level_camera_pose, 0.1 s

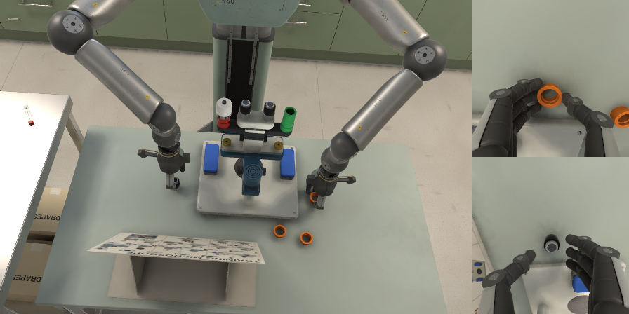R -144 1102 628, 0 100 0, 4 0 100, 49, tips 0 -34 144, 23 33 146, 0 33 146, -23 33 147. L 320 1160 596, -1 100 0, -4 0 -100, 36, tips 0 26 145, 23 -21 146, 0 -27 147, -23 -21 146. Base. Camera 1182, 4 84 54, 100 -5 0
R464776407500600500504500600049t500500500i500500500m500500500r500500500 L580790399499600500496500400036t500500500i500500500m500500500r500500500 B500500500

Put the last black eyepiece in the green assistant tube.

R464780407500600500504500600049 L580790399499600500496500400021t500495499m500507499r500499500
